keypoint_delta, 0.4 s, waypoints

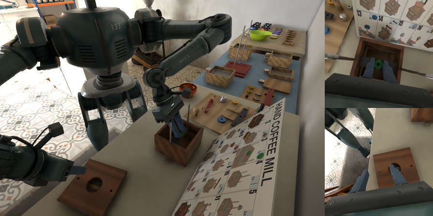R -266 420 265, 16 87 48, 95 0 -32, 59. L 55 424 406, 41 87 -28, -58 1 -82, 24. Base. Camera 512, -1 62 79, 100 2 0

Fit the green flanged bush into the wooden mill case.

R500499500500501500500501500 L500500499492500490509500514 B500500500
